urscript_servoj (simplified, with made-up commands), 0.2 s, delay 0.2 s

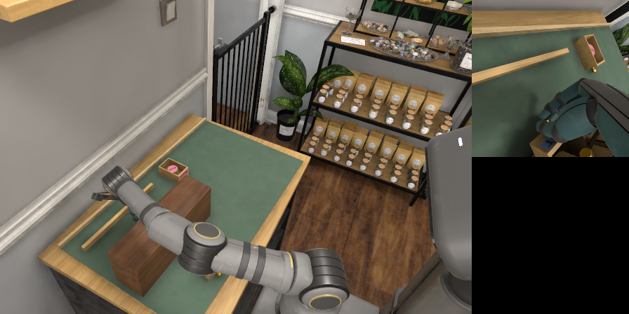R joints -26 76 -67 52 45 75 57, 604 -45 66, -18 27 -95, 21 -93 -30, 4, tips 13 31 104, 17 45 104, 3 51 106. Torso joints 482. Base. Camera 100 429 939, 29 -68 -68, -89 -45 7
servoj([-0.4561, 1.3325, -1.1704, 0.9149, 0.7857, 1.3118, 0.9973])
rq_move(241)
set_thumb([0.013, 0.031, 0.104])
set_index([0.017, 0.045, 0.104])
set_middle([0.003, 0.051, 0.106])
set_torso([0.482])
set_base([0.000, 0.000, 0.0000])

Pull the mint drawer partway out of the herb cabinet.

servoj([-0.4548, 1.3326, -1.1705, 0.9134, 0.7871, 1.3093, 0.9994])
rq_move(239)
set_thumb([0.012, 0.030, 0.104])
set_index([0.017, 0.048, 0.105])
set_middle([0.003, 0.047, 0.105])
set_base([0.000, 0.000, -0.0001])
